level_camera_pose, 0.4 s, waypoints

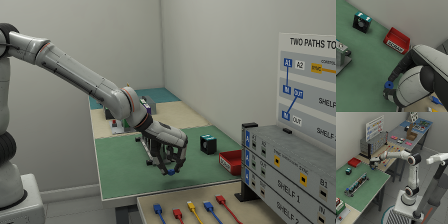R -11 485 1107, 3 99 10, 97 -5 23, 9, tips 21 44 177, 22 86 178, 9 64 89, -15 61 79, -31 59 72. Base. Camera 530, -1 25 97, 100 4 0
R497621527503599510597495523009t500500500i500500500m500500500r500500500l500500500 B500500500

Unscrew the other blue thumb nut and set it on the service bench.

R491622542500597524597495522000t502510497i501492498m501499501r500501500l501500500
